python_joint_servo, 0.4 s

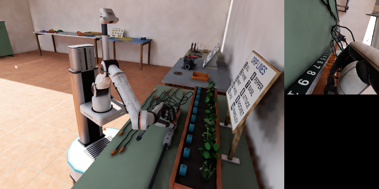R joints 19 42 72 20 125 125, 711 46 867, 54 72 -44, -78 62 5, 0, tips 25 52 155, 26 77 157, 9 64 89, -15 61 79, -31 59 72. Torso joints 306. Base. Camera 1108 -687 1420, -60 68 -43, 74 67 3
arm.servo_j([0.332, 0.736, 1.261, 0.352, 2.179, 2.176])
arm.gripper.move(0.000)
arm.move_thumb(0.025, 0.052, 0.155)
arm.move_index(0.026, 0.077, 0.157)
arm.move_middle(0.009, 0.064, 0.089)
arm.move_ring(-0.015, 0.061, 0.079)
arm.move_little(-0.031, 0.059, 0.072)
torso.move(0.306)
base.move(0.000, 0.000, 0.000)

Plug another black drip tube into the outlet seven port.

arm.servo_j([0.335, 0.750, 1.266, 0.366, 2.189, 2.149])
arm.move_thumb(0.026, 0.057, 0.152)
arm.move_index(0.027, 0.073, 0.154)
arm.move_little(-0.030, 0.059, 0.072)
